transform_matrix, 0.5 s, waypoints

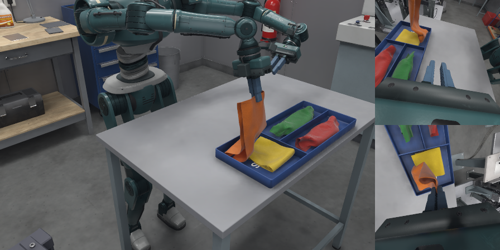R 641 -18 222, 29 2 -96, 96 -1 29, 3. L 485 286 189, 2 -84 -54, -100 -1 -2, 15. Base. Camera 1202 -807 665, -65 58 -49, 68 74 -2
right matrix: 0.001 0.958 0.288 0.641 1.000 -0.006 0.016 -0.018 0.018 0.288 -0.958 0.222; gripper: 0.003
left matrix: -0.012 -1.000 0.018 0.485 -0.536 -0.008 -0.844 0.286 0.844 -0.020 -0.536 0.189; gripper: 0.015
base: 0.000 0.000 0.000

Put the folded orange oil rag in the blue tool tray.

right matrix: -0.004 0.840 0.542 0.699 1.000 -0.007 0.019 -0.017 0.020 0.542 -0.840 0.135; gripper: 0.000
left matrix: -0.012 -1.000 0.017 0.485 -0.536 -0.008 -0.844 0.286 0.844 -0.020 -0.535 0.189
